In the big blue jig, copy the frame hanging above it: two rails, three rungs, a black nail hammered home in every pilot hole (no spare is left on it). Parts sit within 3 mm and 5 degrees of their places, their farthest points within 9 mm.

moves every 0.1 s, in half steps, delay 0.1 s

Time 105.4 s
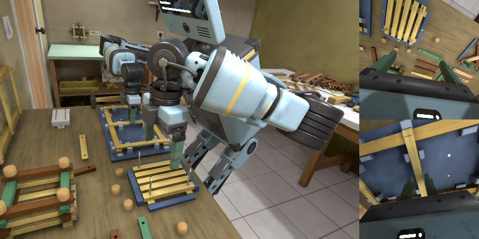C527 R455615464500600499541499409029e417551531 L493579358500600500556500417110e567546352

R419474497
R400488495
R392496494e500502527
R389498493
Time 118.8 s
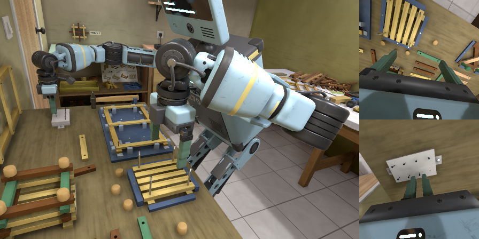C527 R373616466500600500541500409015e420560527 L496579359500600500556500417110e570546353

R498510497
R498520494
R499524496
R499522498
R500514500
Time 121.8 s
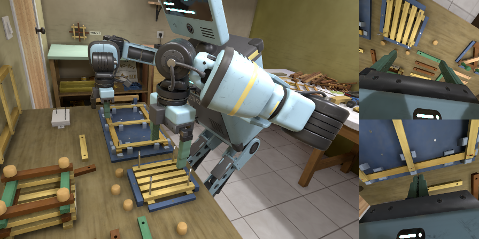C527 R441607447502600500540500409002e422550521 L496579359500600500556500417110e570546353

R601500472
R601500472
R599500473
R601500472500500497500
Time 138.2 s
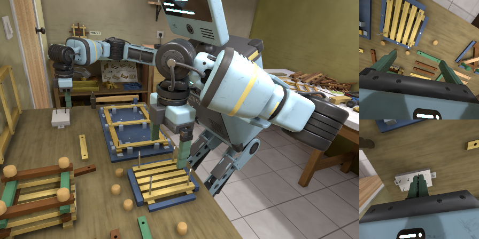C527 R393608469500600500541500409002e420555543 L496579359500600500556500417110e570546353

R608496504e504490526
R608496504
R608498504502502496500
R609500501
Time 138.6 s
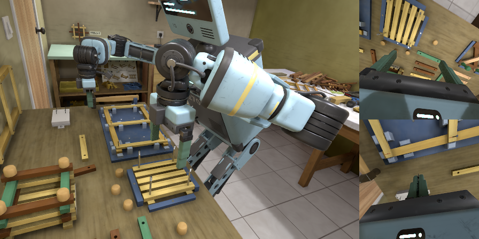C527 R417607470501600500541499409002e420553548 L496579359500600500556500417110e570546353

R609502501500500497500
R607500502
R607500502e500488480
R607500502500500497500e502480469
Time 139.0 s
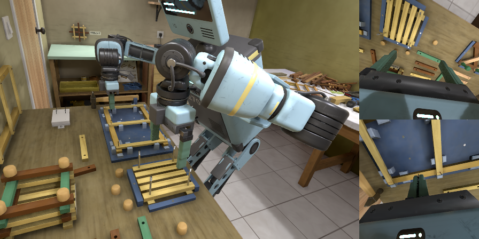C527 R440607471502600500541499409002e420552545 L496579359500600500556500417110e570546353

R608500504
R607498502500500497500
R600504502
R584514501
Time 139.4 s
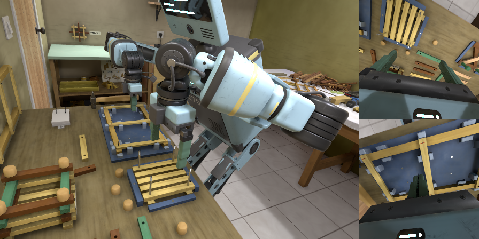C527 R463607472503600501541499409002e421549536 L496579359500600500556500417110e570546353

R563522502
R540524501
R520520500
R507510500e501498494
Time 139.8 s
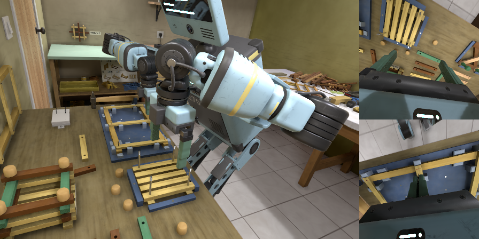C527 R475611472504600501541499409002e421551529 L496579359500600500556500417110e570546353

hold
hold
hold
hold
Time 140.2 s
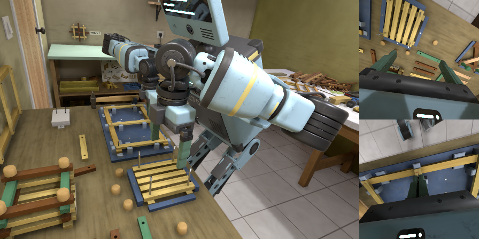C527 R475612472504600501541499409002e421550529 L496579359500600500556500417110e570546353

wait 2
R501506502502500499500
R500512503503500500500
R501514502
R501512502
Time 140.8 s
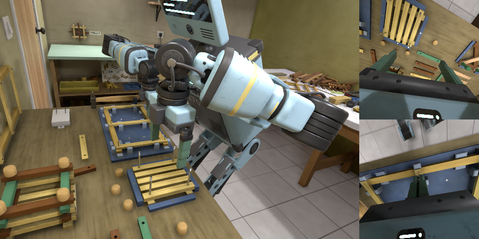C527 R475614472504600502540500409002e421551528 L496579359500600500556500417110e570546353

R500512500
R500514500
R500516500
R500516500
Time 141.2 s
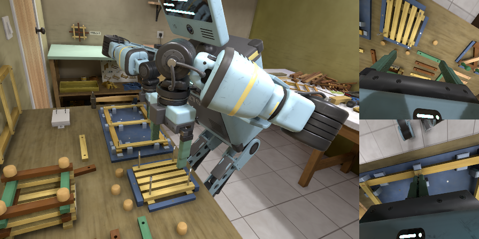C527 R476615472504600502541500409002e421552528 L496579359500600500556500417110e570546353

R500514500
hold
hold
R500500500
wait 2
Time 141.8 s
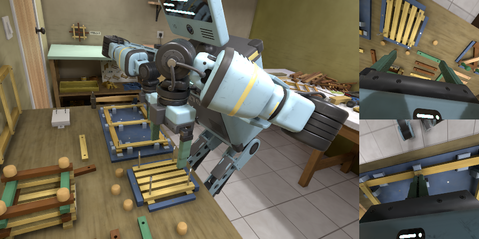C527 R476616472504600502541500409002e421552527 L496579359500600500556500417110e570546353

hold
R500500500500500500513
hold
hold
hold
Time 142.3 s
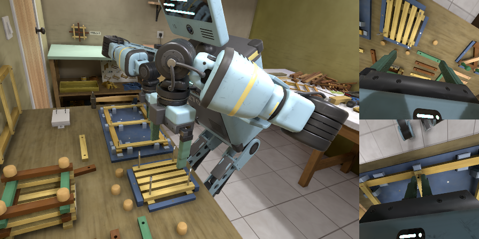C527 R476616472504600502541500409015e421552527 L496579359500600500556500417110e570546353

R500496500
R498488501
R488474501
R467460502
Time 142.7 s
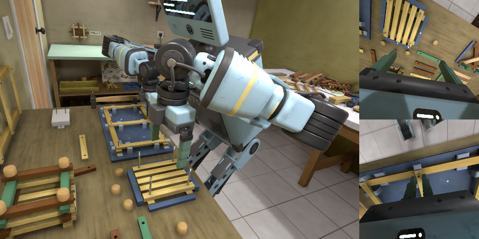C527 R475613473504600502541500409015e421551529 L496579359500600500556500417110e570546353

R441460503
R416480506
R400498505498500501500e498508566
R393506505
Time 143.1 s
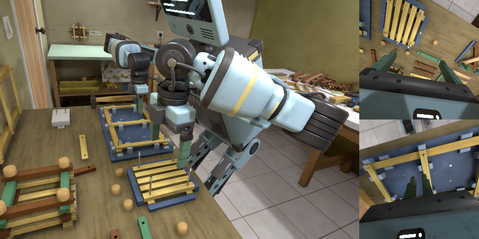C527 R458608473504600501540500409015e420551541 L496579359500600500556500417110e570546353

R393504505500500503500
R393506505
R395506504500500503500
R396506506
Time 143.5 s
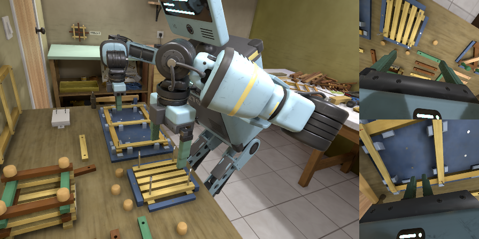C527 R435609474503600501540500409015e421554550 L496579359500600500556500417110e570546353

R394504507e502504513
R393504505500500503500e501500509
R395504504
R396504503
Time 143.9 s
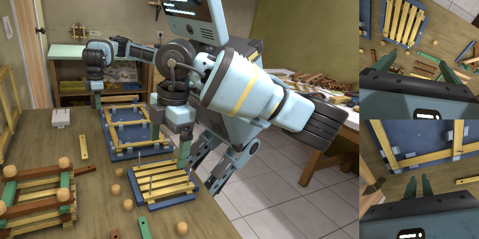C527 R412610476502600501541500409015e421556552 L496579359500600500556500417110e570547353

R395504504498500504500
R395508504
R399512503
R412516501
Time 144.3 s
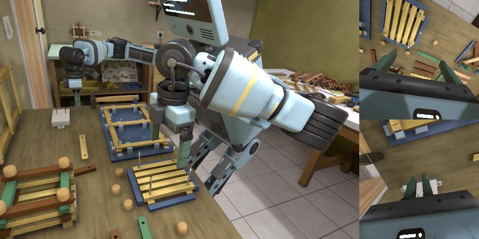C527 R389611477501600500541500409015e420558548 L496579359500600500556500417110e570546353

R430520501
R454522501
R476518500
R490510500500500503500
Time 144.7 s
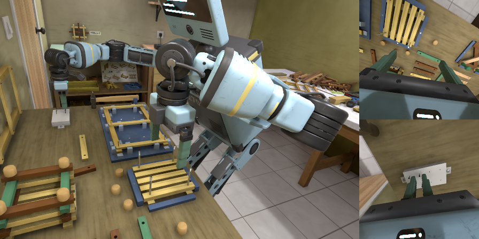C527 R378616477500600500541500409015e419560543 L496579359500600500556500417110e570547353

hold
R500500500
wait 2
R499508496
R497518492
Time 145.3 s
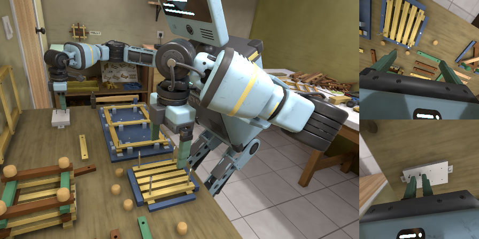C527 R378616477499600500541500409015e419561543 L496579359500600500556500417110e570546353

R498524494e500504493
R499522498
R500512500
hold
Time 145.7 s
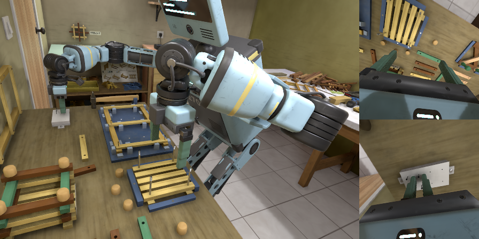C527 R377621476499600500540500409015e419562542 L496579359500600500556500417110e570546353

hold
R500500500
R500500500500500500485
hold
hold
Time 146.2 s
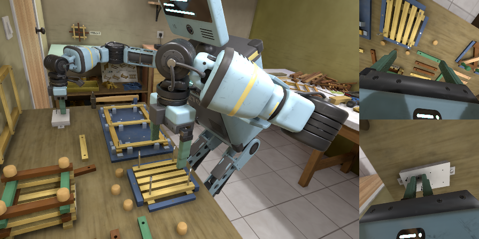C527 R378621476499600500541500409005e419562542 L496579359500600500556500417110e570546353

hold
R500498500
R500486500
R503470500
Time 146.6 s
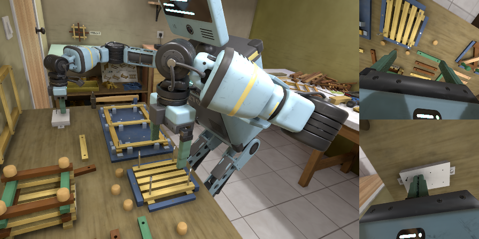C527 R378620476499600500541500409003e419561542 L496579359500600500556500417110e570546353

R511450505
R524440510499500498500
R552450522
R578470533500500497500
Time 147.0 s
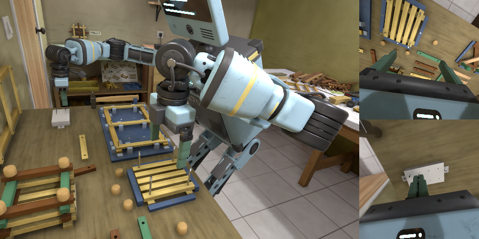C527 R384609478499600499541499409002e420557547 L496579359500600500556500417110e570546353

R591486541502500496500e512490568 Le500500500
R594494541502500496500e514492564
R595498540502500496500e515500563
R592498540e516502557
